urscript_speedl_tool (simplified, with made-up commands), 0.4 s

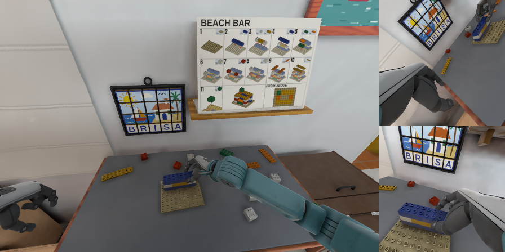R 0 475 349, -52 85 0, -2 -1 100, 14, tips 19 27 124, 28 65 125, 7 45 63. L -388 394 173, 0 100 0, -15 0 -99, 26, tips 15 -18 124, 15 -75 125, 6 -44 74. Base. Head -16 34. Camera 548, 0 56 83, 100 0 0

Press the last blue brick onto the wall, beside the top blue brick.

right: speedl(in_tool([0.006, 0.000, -0.023, 0.00, 0.00, 0.00]), a=5)
right: rq_move(255)
right: set_thumb([0.000, 0.000, 0.000])
right: set_index([0.000, 0.000, 0.000])
right: set_middle([0.000, 0.000, 0.000])
left: speedl(in_tool([0.000, 0.000, 0.000, 0.00, 0.00, 0.00]), a=5)
left: rq_move(187)
left: set_thumb([0.000, 0.000, 0.000])
left: set_index([0.000, 0.000, 0.000])
left: set_middle([0.000, 0.000, 0.000])
set_base([0.000, 0.000, 0.000])
set_head([0.00, 0.00])
